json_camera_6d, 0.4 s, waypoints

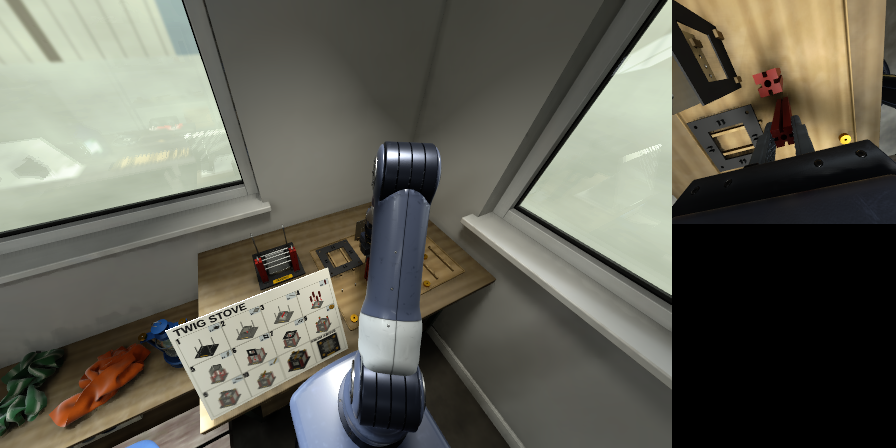R 132 144 847, 0 73 69, 44 62 -65, 24. Base. Camera 813, 0 -73 -69
{"arm": {"position": [0.132, 0.144, 0.847], "rotation": [0.897, -0.307, 0.318, 0.442, 0.615, -0.653], "gripper": 0.024}, "base": [0.000, 0.000, 0.000]}

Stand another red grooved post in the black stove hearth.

{"arm": {"position": [0.092, 0.101, 0.834], "rotation": [0.897, -0.307, 0.318, 0.442, 0.615, -0.653], "gripper": 0.000}, "base": [0.000, 0.000, 0.000]}
